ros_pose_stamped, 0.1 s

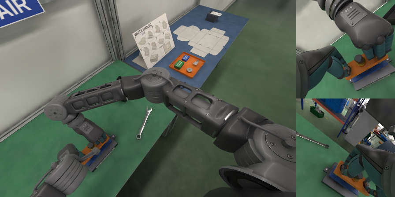R 485 -55 117, 0 0 -100, -100 -9 0, 5, tips 14 32 124, 16 60 125, 6 44 72, -10 40 63. L 486 55 117, 0 1 -100, -100 -2 0, 4, tips 16 -32 124, 16 -59 125, 7 -43 71, -10 -40 63. Base. Camera 204 -55 702, 35 -43 -83, -78 -63 0
right_pose: {position: {x: 0.4845, y: -0.0548, z: 0.1167}, orientation: {x: 0.740, y: -0.673, z: -0.001, w: 0.002}}
right_gripper: {position: 0.0051}
right_thumb: {thumb_x: 0.0143, thumb_y: 0.0320, thumb_z: 0.1236}
right_index: {index_x: 0.0156, index_y: 0.0603, index_z: 0.1250}
right_middle: {middle_x: 0.0063, middle_y: 0.0441, middle_z: 0.0716}
right_ring: {ring_x: -0.0098, ring_y: 0.0404, ring_z: 0.0635}
left_pose: {position: {x: 0.4859, y: 0.0547, z: 0.1172}, orientation: {x: -0.714, y: 0.700, z: 0.003, w: 0.003}}
left_gripper: {position: 0.0044}
left_thumb: {thumb_x: 0.0158, thumb_y: -0.0317, thumb_z: 0.1243}
left_index: {index_x: 0.0158, index_y: -0.0589, index_z: 0.1249}
left_middle: {middle_x: 0.0067, middle_y: -0.0432, middle_z: 0.0714}
left_ring: {ring_x: -0.0098, ring_y: -0.0405, ring_z: 0.0633}
base: {forward: 0.0000, left: 0.0000, turn_left: 0.000}

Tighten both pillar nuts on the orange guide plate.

right_pose: {position: {x: 0.4847, y: -0.0547, z: 0.1157}, orientation: {x: 0.629, y: -0.777, z: -0.001, w: -0.003}}
right_gripper: {position: 0.0000}
right_thumb: {thumb_x: 0.0163, thumb_y: 0.0420, thumb_z: 0.1216}
right_index: {index_x: 0.0166, index_y: 0.0513, index_z: 0.1220}
right_middle: {middle_x: 0.0063, middle_y: 0.0441, middle_z: 0.0686}
right_ring: {ring_x: -0.0098, ring_y: 0.0404, ring_z: 0.0605}
left_pose: {position: {x: 0.4860, y: 0.0546, z: 0.1173}, orientation: {x: -0.599, y: 0.800, z: 0.002, w: 0.003}}
left_gripper: {position: 0.0000}
left_thumb: {thumb_x: 0.0163, thumb_y: -0.0464, thumb_z: 0.1205}
left_index: {index_x: 0.0178, index_y: -0.0459, index_z: 0.1209}
left_middle: {middle_x: 0.0067, middle_y: -0.0432, middle_z: 0.0684}
left_ring: {ring_x: -0.0098, ring_y: -0.0405, ring_z: 0.0610}
base: {forward: 0.0000, left: 0.0001, turn_left: 0.000}
